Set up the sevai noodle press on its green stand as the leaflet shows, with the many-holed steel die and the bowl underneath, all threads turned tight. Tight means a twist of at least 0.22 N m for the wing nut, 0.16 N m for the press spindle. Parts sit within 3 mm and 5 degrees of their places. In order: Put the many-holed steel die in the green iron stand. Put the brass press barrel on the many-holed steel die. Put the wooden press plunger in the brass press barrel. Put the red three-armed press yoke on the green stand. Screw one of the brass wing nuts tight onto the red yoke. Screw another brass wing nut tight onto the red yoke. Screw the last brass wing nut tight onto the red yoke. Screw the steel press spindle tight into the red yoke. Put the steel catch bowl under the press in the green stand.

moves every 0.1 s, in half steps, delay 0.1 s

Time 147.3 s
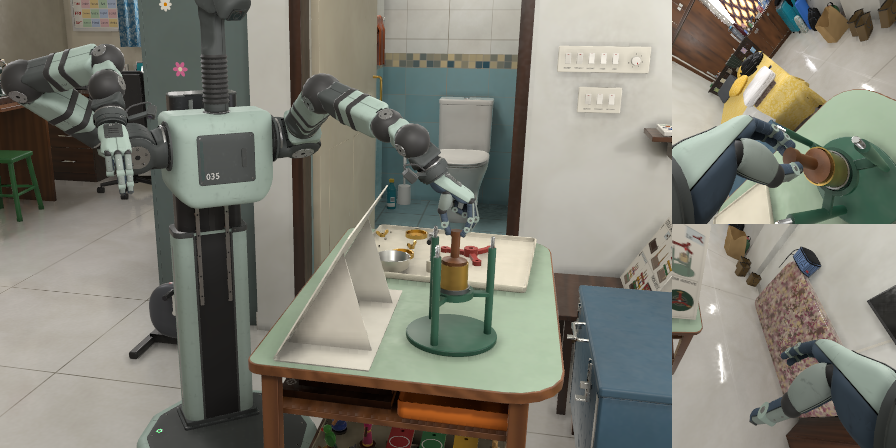C517 R397585599500600500532500405074t513496605i520583605m505583605r492534555e331541653 L561612608499600498401499514017t512476604i520447605m505446605r491464547e491550672

L501540503
L499540504
L499534504
L501524503
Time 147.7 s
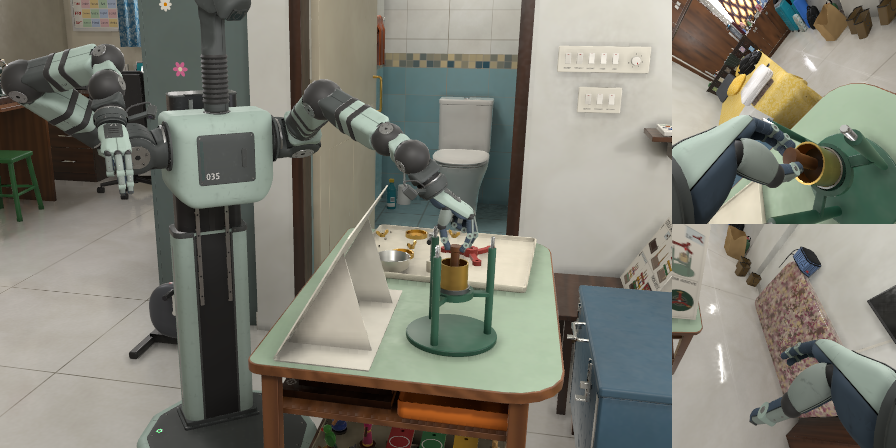C517 R397585599500600500532500405074t513496605i520583605m505583605r492534555e331541653 L561620608499600498401499514017t512476604i520447605m505446605r491464547e491553670

L501516503
hold
hold
hold
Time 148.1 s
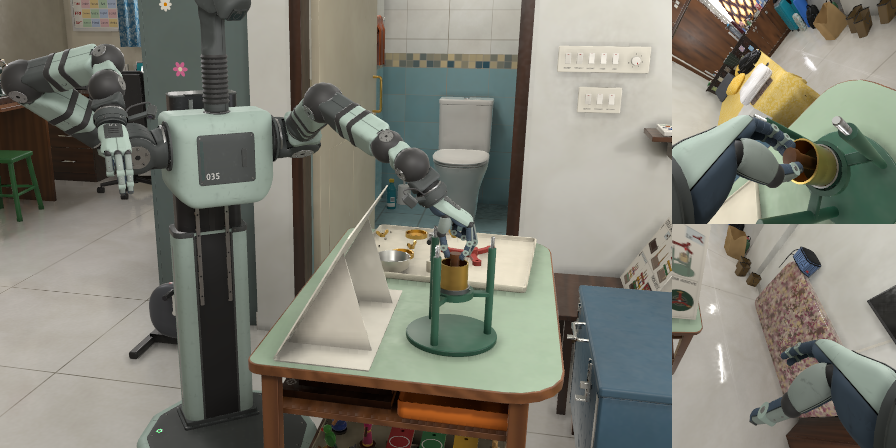C517 R397585599500600500532500405074t513496605i520583605m505583605r492534555e331541653 L561623608499600498401499514017t512476604i520447605m505446605r491464547e492555670

L501500503t502488497i499506498m500507498
L501502503t500496499i500502499m500502499
Lt500501500i500499500m500499500
hold
Li500499500m500499500
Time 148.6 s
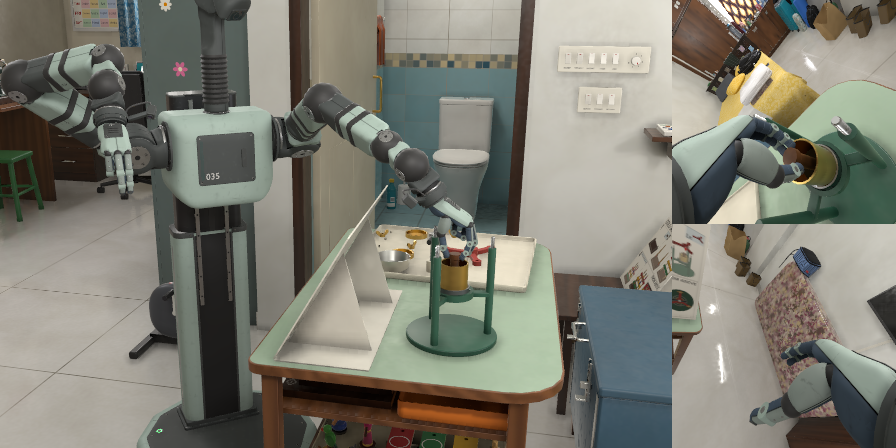C517 R396585599500600500532500405074t513496605i520583605m505583605r492534555e331541653 L561623608499600498401499514020t512478604i520446605m505445605r491464547e492555669

Lt500501500i500499500m500499500
Lt500503500i500497500m500497500
Lt500507500i500492500m500493500r500501502
Lt500507500m500493500r500502505
Lt501504500r500502506
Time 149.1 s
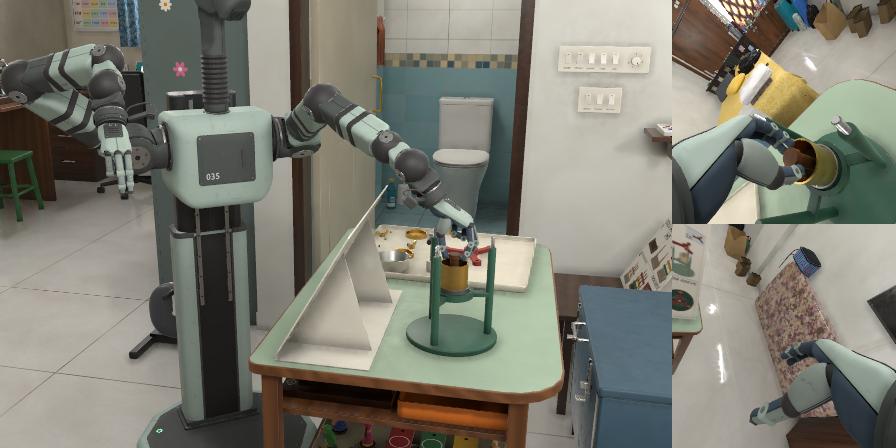C517 R397585599500600500532500405074t513496605i520583605m505583605r492534555e331541653 L561623608499600498401499514027t512481604i520442605m505441606r491464547e492555669

Lt501499500i500501500m500501500r500501505
L501478506500498500500t501501500i500498500m500498500r500500504
L505450511500496500500t500505500i500494500m500495500
L520430535500484500500t500507500i500492500m500493500
